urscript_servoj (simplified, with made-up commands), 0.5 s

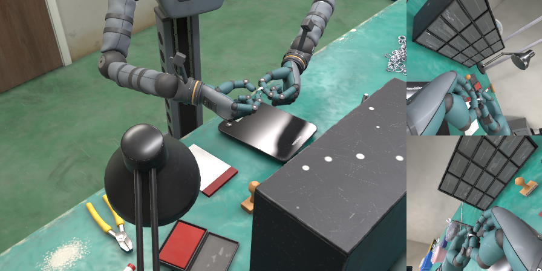R joints 36 28 -29 85 -86 37 -130, 566 -24 943, 3 100 3, 97 -2 -24, 4, tips 17 33 106, 18 60 108, 6 44 74, -10 40 66, -21 39 60. L joints 70 40 -89 88 78 5 97, 567 -17 940, 8 -100 0, -98 -8 21, 0, tips 18 -40 106, 19 -51 108, 7 -44 65, -10 -42 58, -22 -41 53. Torso joints 641. Camera 1328 -457 1581, -70 26 -66, 38 92 -3
right: servoj([0.6286, 0.4849, -0.4974, 1.4825, -1.5052, 0.6378, -2.2674])
right: rq_move(246)
right: set_thumb([0.017, 0.033, 0.106])
right: set_index([0.018, 0.060, 0.108])
right: set_middle([0.006, 0.044, 0.074])
right: set_ring([-0.010, 0.040, 0.066])
right: set_little([-0.021, 0.039, 0.060])
left: servoj([1.2252, 0.7026, -1.5520, 1.5389, 1.3592, 0.0899, 1.6863])
left: rq_move(255)
left: set_thumb([0.018, -0.040, 0.106])
left: set_index([0.019, -0.051, 0.108])
left: set_middle([0.007, -0.044, 0.065])
left: set_ring([-0.010, -0.042, 0.058])
left: set_little([-0.022, -0.041, 0.053])
set_torso([0.641])

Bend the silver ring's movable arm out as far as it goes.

right: rq_move(245)
right: set_ring([-0.010, 0.040, 0.065])
left: servoj([1.2026, 0.7007, -1.5206, 1.5437, 1.3694, 0.0736, 1.6589])
left: set_thumb([0.021, -0.057, 0.095])
left: set_index([0.023, -0.036, 0.096])
left: set_middle([0.007, -0.045, 0.064])
left: set_ring([-0.011, -0.043, 0.057])
